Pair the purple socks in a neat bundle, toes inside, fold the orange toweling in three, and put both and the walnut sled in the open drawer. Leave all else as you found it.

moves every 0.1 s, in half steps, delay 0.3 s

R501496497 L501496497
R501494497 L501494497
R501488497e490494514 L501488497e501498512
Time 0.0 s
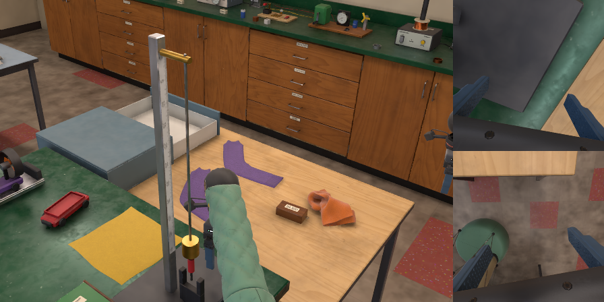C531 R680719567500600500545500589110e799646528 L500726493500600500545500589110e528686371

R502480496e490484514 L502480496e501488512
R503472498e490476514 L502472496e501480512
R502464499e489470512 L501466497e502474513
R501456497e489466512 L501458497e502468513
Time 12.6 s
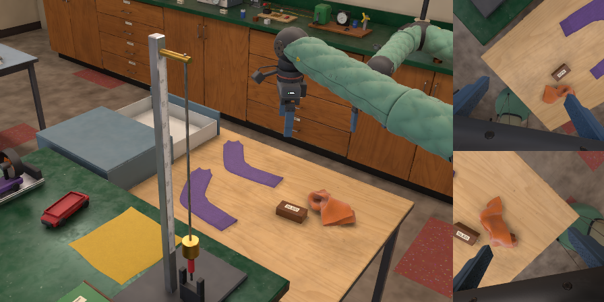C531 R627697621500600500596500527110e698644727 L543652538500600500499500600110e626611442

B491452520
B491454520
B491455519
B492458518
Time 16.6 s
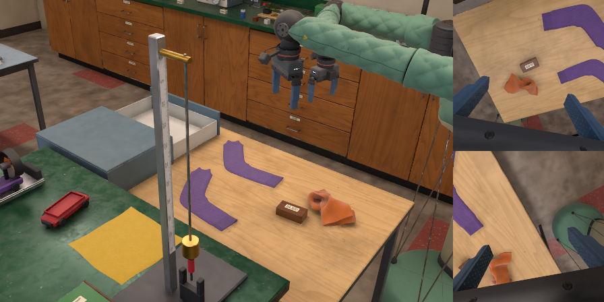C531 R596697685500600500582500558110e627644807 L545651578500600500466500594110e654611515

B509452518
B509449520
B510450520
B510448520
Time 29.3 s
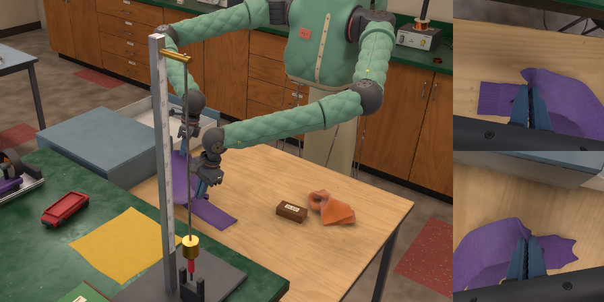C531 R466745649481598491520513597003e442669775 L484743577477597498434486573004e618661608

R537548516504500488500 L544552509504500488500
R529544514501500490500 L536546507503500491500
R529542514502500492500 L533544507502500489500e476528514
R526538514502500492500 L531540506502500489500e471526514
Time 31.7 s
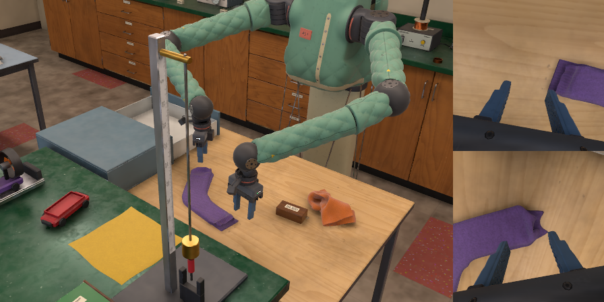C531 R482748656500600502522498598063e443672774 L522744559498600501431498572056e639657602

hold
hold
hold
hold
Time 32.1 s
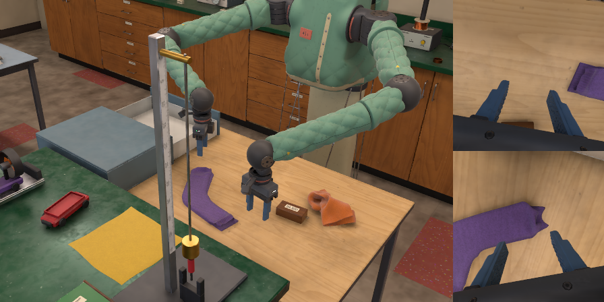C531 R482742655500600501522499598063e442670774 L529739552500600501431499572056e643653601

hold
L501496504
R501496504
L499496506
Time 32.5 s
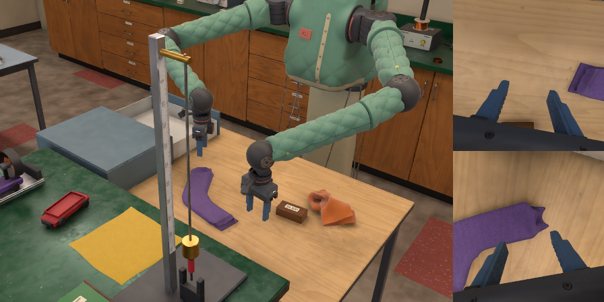C531 R482743655500600501522499598063e442669774 L529739552500600501431499572056e643653601

hold
hold
R502528506496500501500
R502560511494500502500
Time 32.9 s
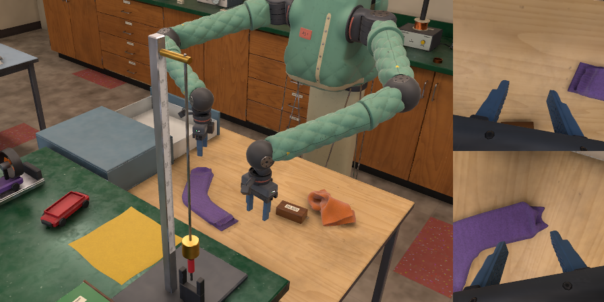C531 R482742655500600501522499598063e442669774 L529739552500600501431500572056e643653601

R500574514494500502500e509544503
R499568513493500500500e508536504
R502568513493500500500e509538506
R503564512492500503500e511540502
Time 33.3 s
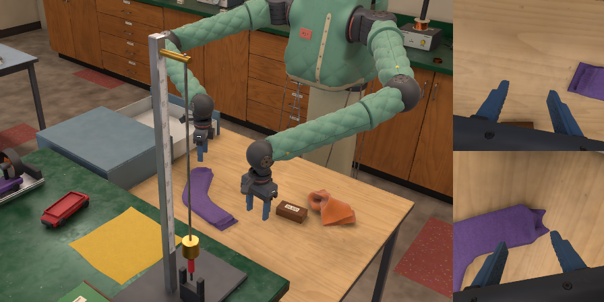C531 R482755657499600497522503598063e443675777 L528739552500600501431500572056e643654601

R503546508e511532495
R501528504497500499487e509522492
R498510497
R499502491500500500474
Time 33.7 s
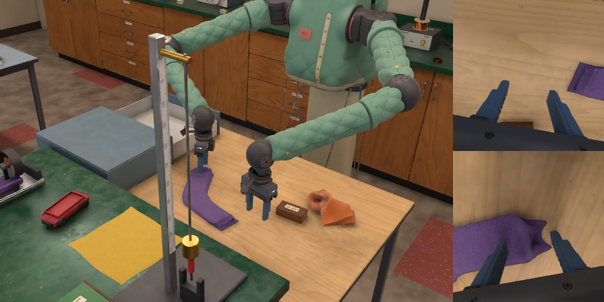C531 R483767659498600493521507597063e444681779 L528739552500600501431500572056e643654601

R499502488 L501498502
R498500489500500500483
R496500491
R497502492500500500490
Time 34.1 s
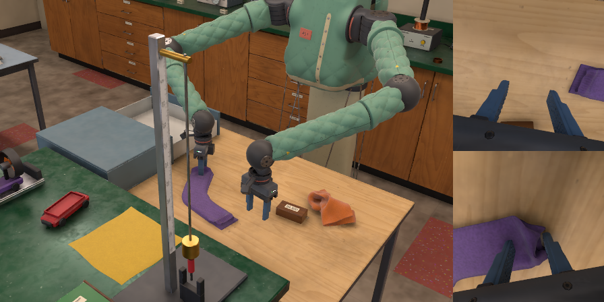C531 R482768657499600493521507597037e445682778 L529739552500600501431500572056e643654601

R499502491500500500490
R499502491500500500493
R498502489500500500493
R497504492
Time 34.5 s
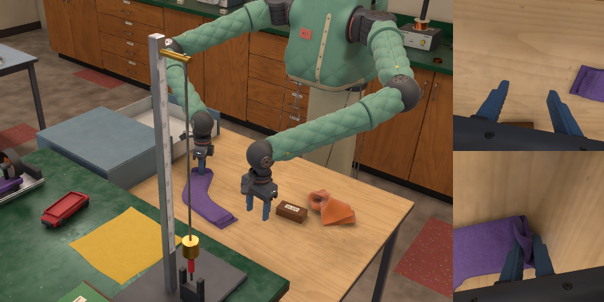C531 R482768654499600493522507597007e445682776 L529739552500600501431500572056e643654601

R498504494
hold
hold
hold
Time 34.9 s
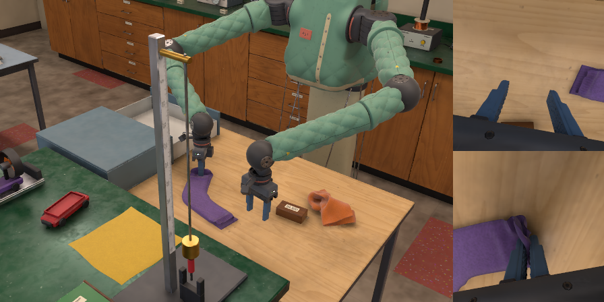C531 R481768652499600493522507597007e446682774 L529739552500600501431500572056e643654601

R497480492509500499500
R497458481517500496500
R495448467521500496500e522476428
R493450464521500496500e526474423
R492458460519500497500
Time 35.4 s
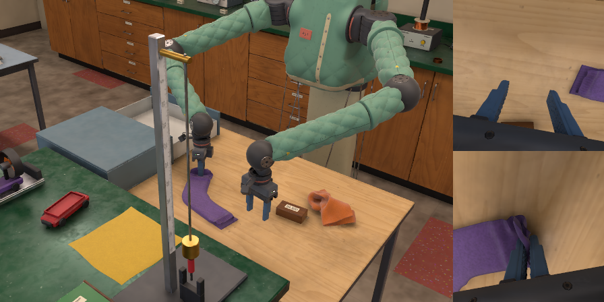C531 R481764649500600499522501598006e447681769 L529739552500600501431500572056e643654601

R490466456519500497500
R489474452519500497500
R489480447518500495500
R491492446518500495500
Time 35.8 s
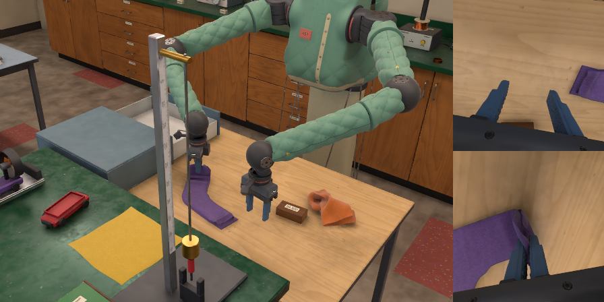C531 R478756640503599514522485597006e452675755 L529739552500600501431499572056e643654601

R488502450519500497500
R488512450521498498500
R490522456521498498500
R494534466521500496500
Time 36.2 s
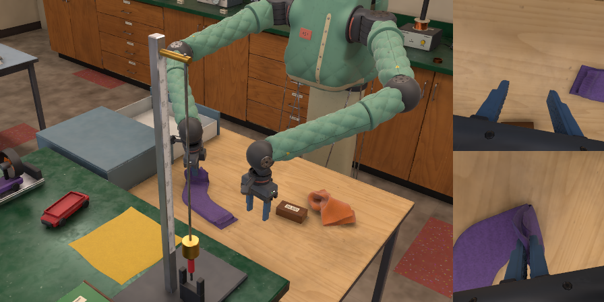C531 R476754630507596527521472594006e462675737 L529739552500600501431500572056e643654601

R494540473521500496495
R498528489512500499500
R501514502504500502526
hold
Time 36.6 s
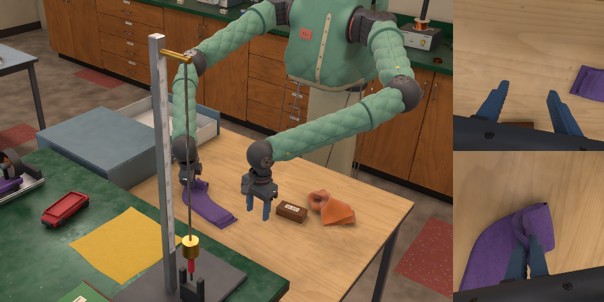C531 R474761620511590543519456588006e481679718 L529739552500600501431499572056e643653601

hold
hold
R502494499
R498468487
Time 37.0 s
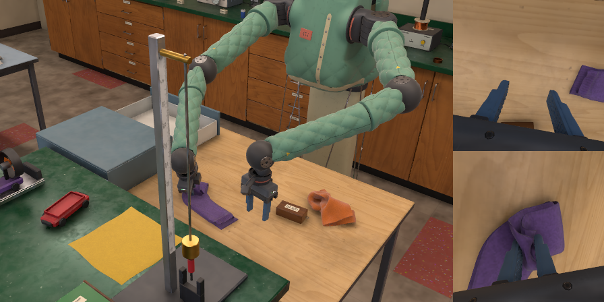C531 R474764619510588546519453586032e483680716 L528739552500600500431500572056e643653601

R494440477497500499503e547472455
R497442492487500502500
R500458514474500505506
R502470535470500506500
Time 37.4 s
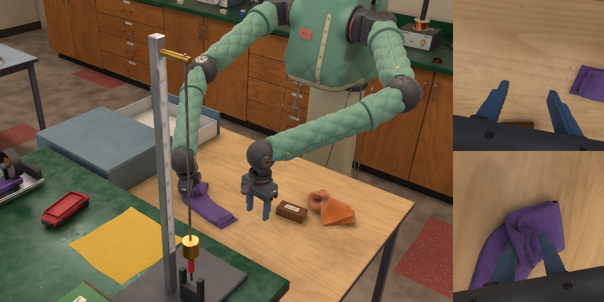C531 R473760616510588546519453586032e485676714 L529739552500600501431499572056e643653601

R506470542468500507503
R511472541468500507500
R511472541467500505503
R511472541467500505500e449498572
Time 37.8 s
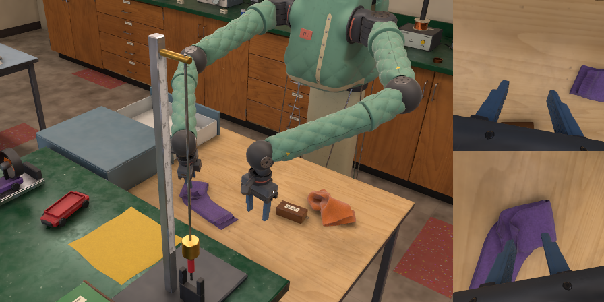C531 R473751619506595529521470593041e466671732 L528739552500600500431500572056e643653601

R508472540470500506500
R506480527481500503500
hold
hold
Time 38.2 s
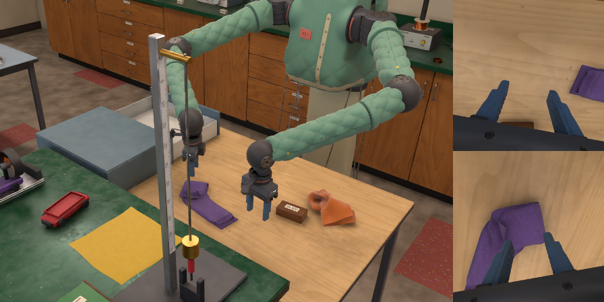C531 R476745627500600505521495598044e452669751 L529739552500600501431499572056e644653601

R501498502
hold
hold
hold
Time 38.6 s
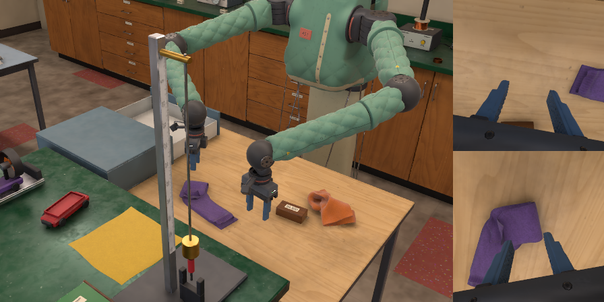C531 R476744630500600500521500598044e451669753 L529739552500600501431499572056e643654601

hold
hold
hold
R501526504493500500500
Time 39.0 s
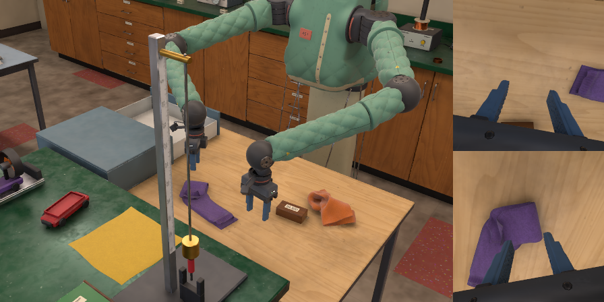C531 R476744630500600500521500598044e451669754 L529739552500600501431500572056e643653601

R501554509487500502500
R501568512485502503500
R501562509485502503503e507540510
R503562508485500503500e507538507
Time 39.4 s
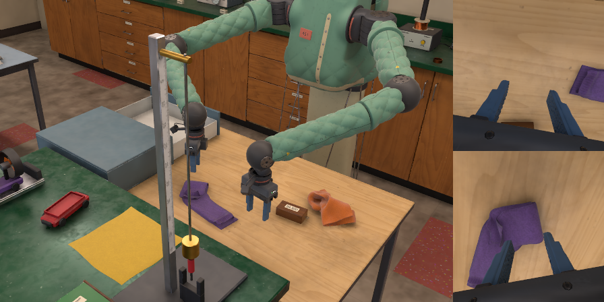C531 R476750630499600495521505598044e450673756 L529739552500600501431499572056e643654601

R503556505487500502500e511542505
R503542505491500501500e512534499
R501524504496500501488
R498510501
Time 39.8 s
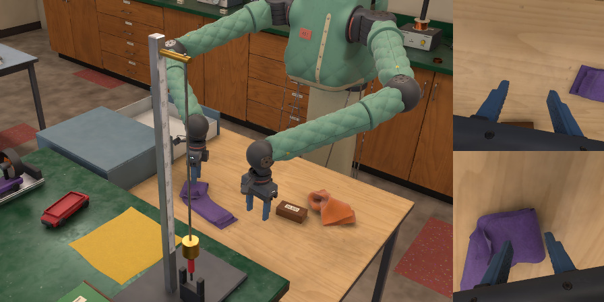C531 R477764631497599485522515596047e450680761 L529739552500600501431500572056e643654601

R497502495500500500480
R497500492
R498502494500500500490
R498502494500500500490
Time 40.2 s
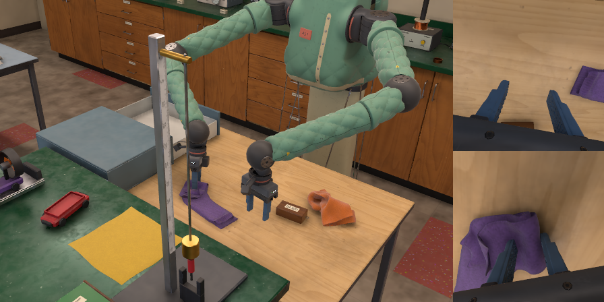C531 R477767631497599483522517596024e451682761 L529739552500600501431499572056e643653601

R498504494500500500493
R499504491500500500493
R497506492
hold
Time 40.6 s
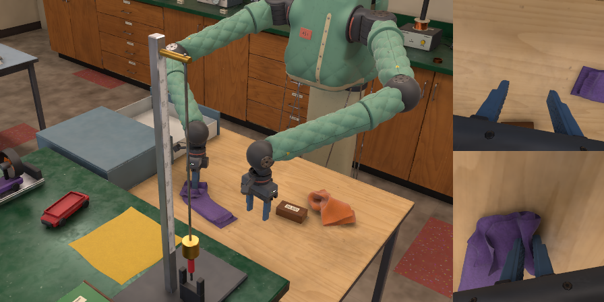C531 R476767629497598483522517596008e452682759 L529739552500600501431500572056e643654601

hold
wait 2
R499484496509488503500
R497462488518474505500
R498448479521468506500
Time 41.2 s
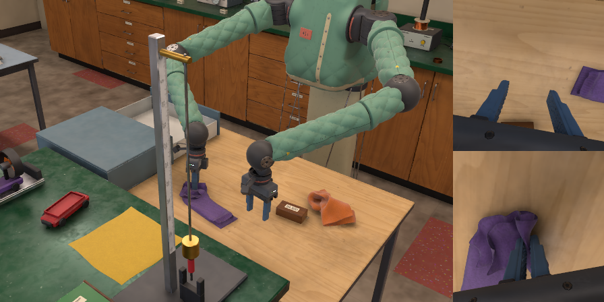C531 R476767628497598483522517596008e452682758 L529739552500600501431500572056e643654601

R497446478521468506500e530464430
R498450475521470506500e536466428
R498454472519470507500e543474423
R503462469521468506500e552480420
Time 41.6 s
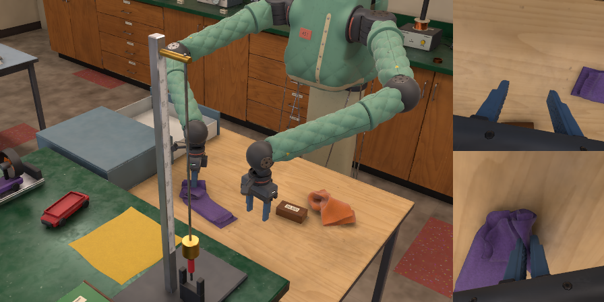C531 R475760624496600495503506600008e455675748 L529740552500600501431499572056e643654601

R505472468521468506500e558484418
R507482467521468506500
R509492467519470507500
R512502471519470507500
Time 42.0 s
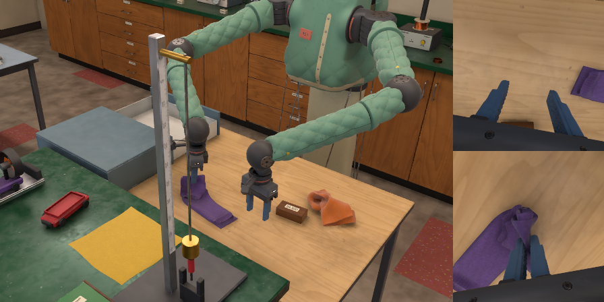C531 R475752617492599508480490597008e463668734 L529739552500600501431500572056e643653601

R512508475519468507500
R513518479519468507500
R514526481519468507500
R512532485519470507500
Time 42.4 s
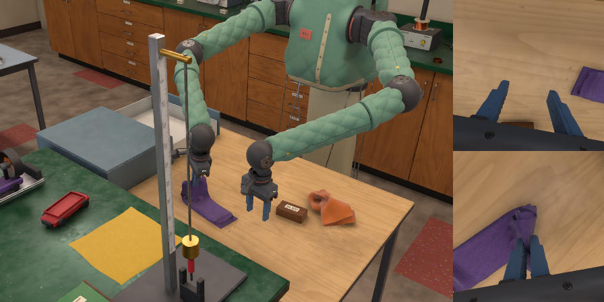C531 R477752609483596521456473586008e474667721 L529739552500600501431499572056e643653601

R509534489519470507500
R506526498512482504500
R502514503504494502525
R496504505
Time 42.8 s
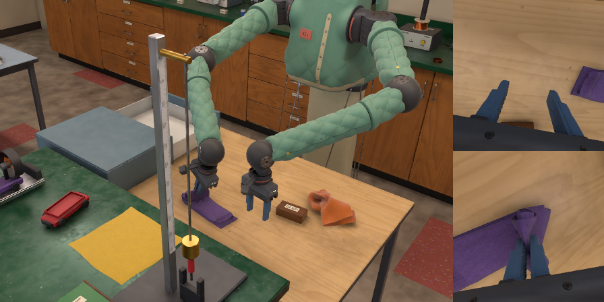C531 R480758605475592529441461571008e487670710 L529739552500600501431499572056e643653601

hold
hold
hold
hold
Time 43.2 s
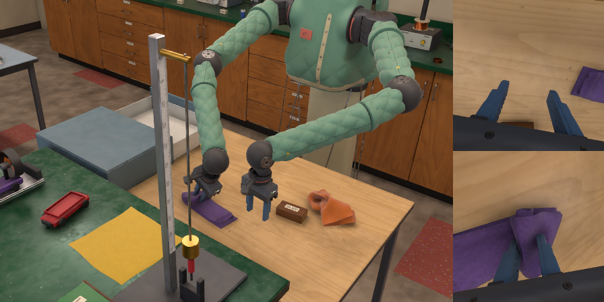C531 R480762604472591531438458566033e489671709 L529739552500600501431500572056e643653601

hold
hold
R501496504
hold
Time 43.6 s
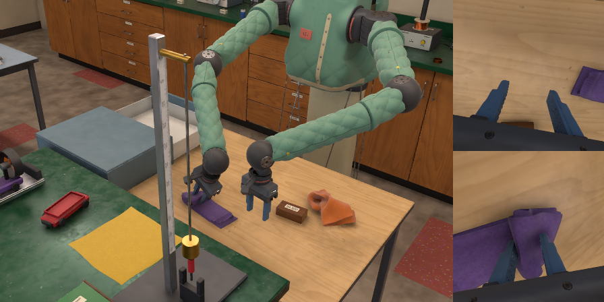C531 R480762604472591531438458566033e489671709 L529739552500600501431499572056e643653601

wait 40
R504492502
R514464493e536492474
R525438491499496498500
R518436517492488496500
R507452553487478492503
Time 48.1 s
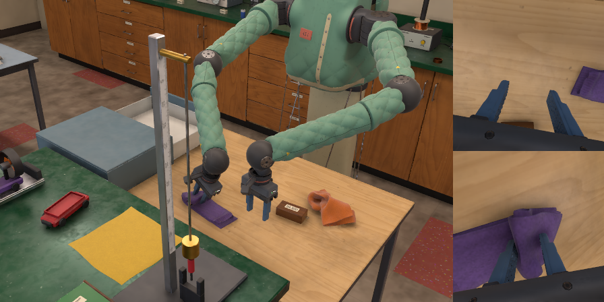C531 R481761604472591532438458566033e489669709 L529739552500600501431500572056e643653601

R493458579483474489500
R494460588482472488500e407480588 L496494508
R495462590482472488500e415478593 L483498521
R498462588484472487500 L466502539498500501500
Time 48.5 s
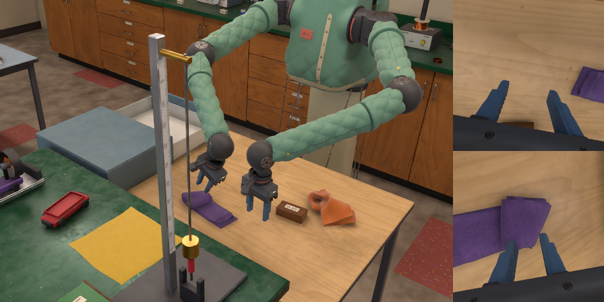C531 R484749610472593522429464561035e472661722 L529739552500600501431499572056e643653601

R498462588484472487500 L457506550
R497464589483472489500 L455504552
R495464590483472489503 L453504553e440514511
R495462587485472488500 L455502552e443510512
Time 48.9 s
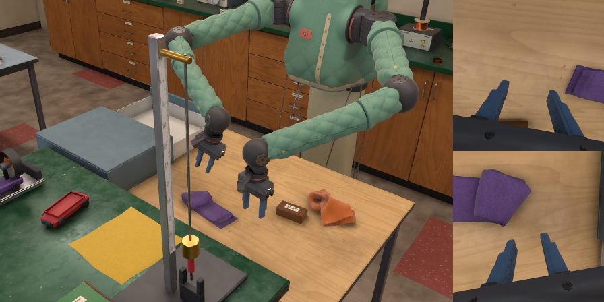C531 R483741628477597503415478548036e453655746 L524740557500600500431500572056e640654602

R498460590485472488500 L453502553500502500500e440514514
R499460589485472488500 L455502552
R499460589482472488500 L455504552
R499464585483474489500 L458506549
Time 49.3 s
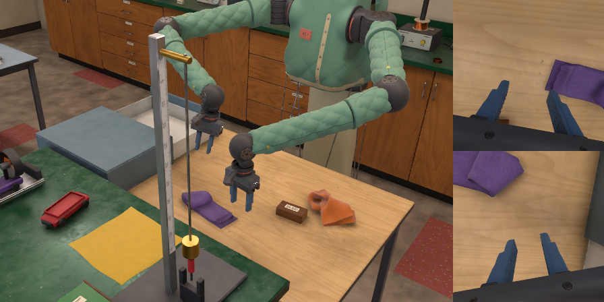C531 R483733647485598487405490531039e441653772 L514741569500600500431500572056e632655603

R499476556490482492500 L472500533
R500490522497492495503
L503498498500500500500
hold
